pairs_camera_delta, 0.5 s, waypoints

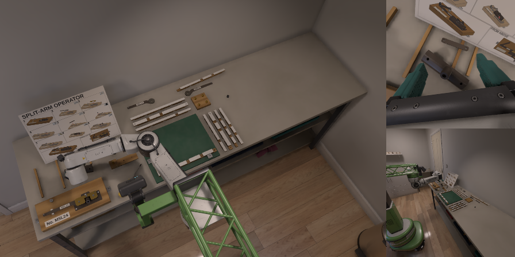R -587 178 1618, -40 -9 91, 52 -84 14, 94. Base. Camera 2460, 4 -50 -86

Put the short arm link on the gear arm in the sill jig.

position x=-34 y=-40 z=+68 rotation rx=-0.3 ry=+2.9 rz=+29.8 | base forward=+0 left=+0 turn_left=+0.0
